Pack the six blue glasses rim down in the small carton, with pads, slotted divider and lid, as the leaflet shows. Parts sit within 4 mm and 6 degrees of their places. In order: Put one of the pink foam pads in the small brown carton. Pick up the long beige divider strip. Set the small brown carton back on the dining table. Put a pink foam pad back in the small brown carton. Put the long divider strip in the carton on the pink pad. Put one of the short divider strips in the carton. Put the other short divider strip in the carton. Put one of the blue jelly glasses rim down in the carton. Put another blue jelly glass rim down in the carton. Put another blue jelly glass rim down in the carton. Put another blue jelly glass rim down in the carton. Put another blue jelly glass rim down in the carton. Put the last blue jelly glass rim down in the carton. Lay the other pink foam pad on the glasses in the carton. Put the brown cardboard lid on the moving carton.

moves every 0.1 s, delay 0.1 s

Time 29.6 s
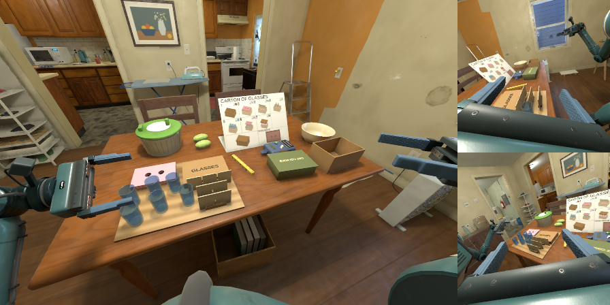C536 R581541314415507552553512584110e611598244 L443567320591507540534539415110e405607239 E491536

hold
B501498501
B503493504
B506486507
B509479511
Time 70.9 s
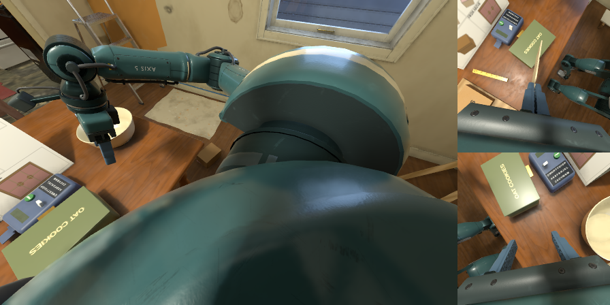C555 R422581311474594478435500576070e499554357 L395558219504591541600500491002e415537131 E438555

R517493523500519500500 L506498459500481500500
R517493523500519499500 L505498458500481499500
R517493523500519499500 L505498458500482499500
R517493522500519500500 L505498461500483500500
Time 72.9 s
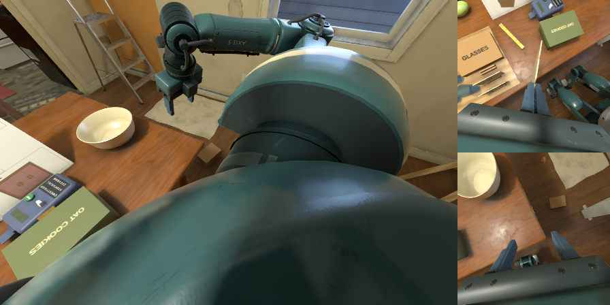C555 R467577350474594522566500575070e552537359 L398557189485591538593500537002e449530111 E438555

R527506511500519499500
R527507511500519500500
R528507511500519500500
R528506511500519499500e521490488
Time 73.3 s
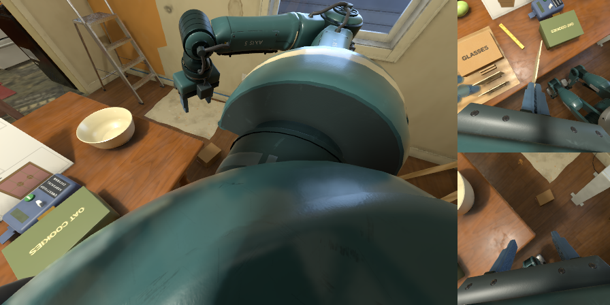C555 R478580355481594529585500553070e562532354 L398557189485591538593500537002e449530111 E438555

R527506511500519500500e518491487
R527506511500519500500e517491487
R528506510500519499500
R526506509500518499500
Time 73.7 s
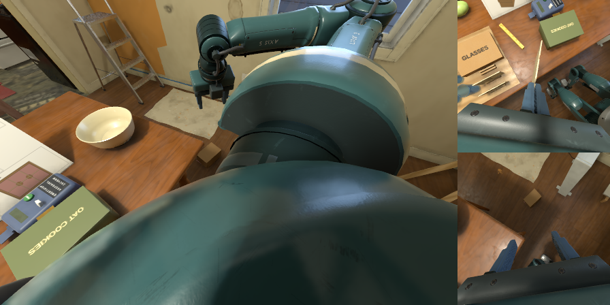C555 R490582360490594532596501527070e570527348 L398556189485591538593500537002e449530111 E438555

R518505506500512500500
R508502503500506500500
R503500501
hold
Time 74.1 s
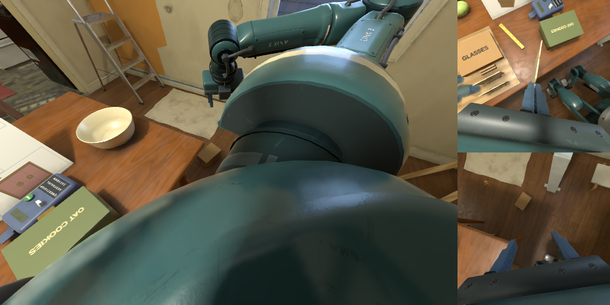C555 R498584362497594534600500508070e574524345 L398556189485591538593500537002e449530111 E438555

hold
hold
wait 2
B499498502
B498495504
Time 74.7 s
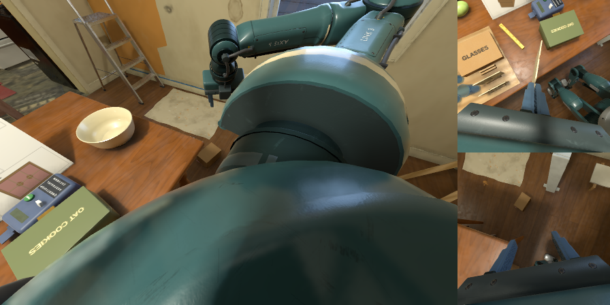C555 R498584362497594534600500508070e574524345 L398556189485591538593500537002e449530111 E438555

B497492506
R500501501 B496490508
B496487510
R500500500 B495484512
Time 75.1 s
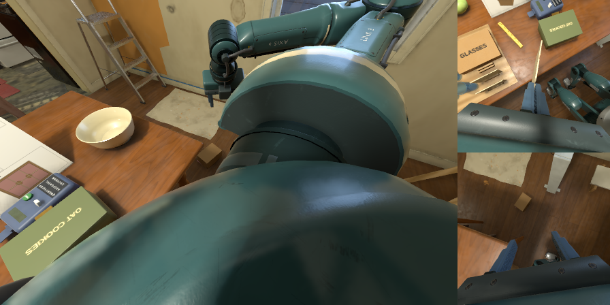C555 R498584363497594534600500509070e574524344 L398556189485591538593500537002e448530111 E438555

B494482514
B492480516
B492478517
B491475519
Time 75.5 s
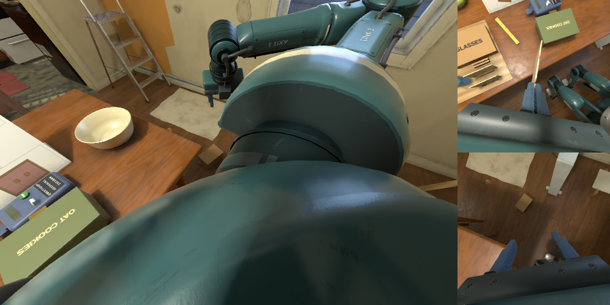C555 R498584363497594534600500509070e574524344 L398556189485591538593500537002e447530111 E438555

B491473521
B490471522
B490470523
B489468525
